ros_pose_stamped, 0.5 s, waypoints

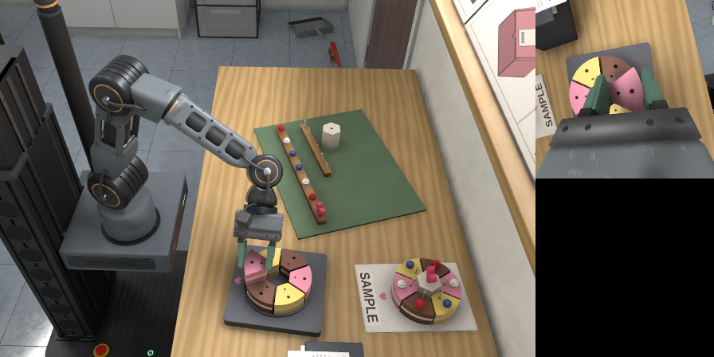R 416 -259 107, -7 -71 -70, -99 10 0, 46. Base. Camera 467 -886 1002, -3 70 -72, 100 4 0
pose: {position: {x: 0.4161, y: -0.2594, z: 0.1074}, orientation: {x: 0.618, y: -0.685, z: 0.260, w: 0.285}}
gripper: {position: 0.0465}
base: {forward: 0.0000, left: 0.0000, turn_left: 0.000}

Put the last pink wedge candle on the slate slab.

pose: {position: {x: 0.4161, y: -0.2594, z: 0.0721}, orientation: {x: 0.618, y: -0.685, z: 0.259, w: 0.285}}
gripper: {position: 0.0416}
base: {forward: 0.0001, left: 0.0000, turn_left: 0.000}
